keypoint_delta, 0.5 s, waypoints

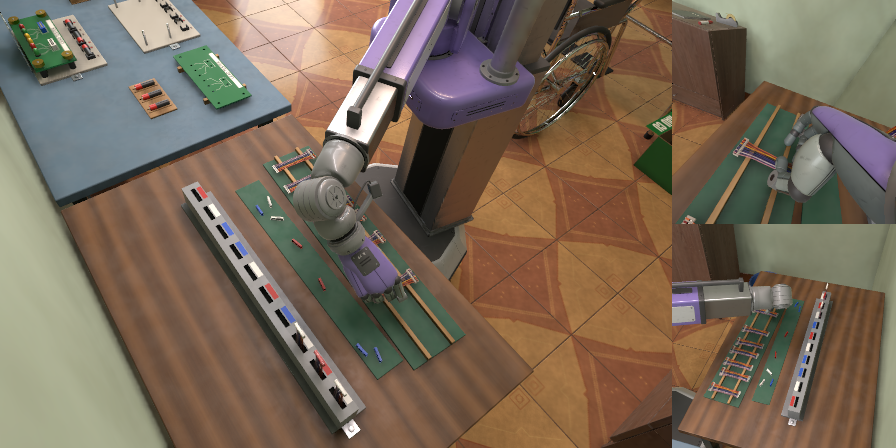R 149 745 403, 32 93 20, 53 0 -85, 5, tips 18 31 104, 18 65 105, 6 36 87, -8 31 79, -18 32 70. Base. Camera 1593, 6 81 58, 100 -7 0

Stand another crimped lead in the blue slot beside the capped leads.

R502521502508495512513496504t500500500i500500500m500500500r500500500l501500500 B500500500
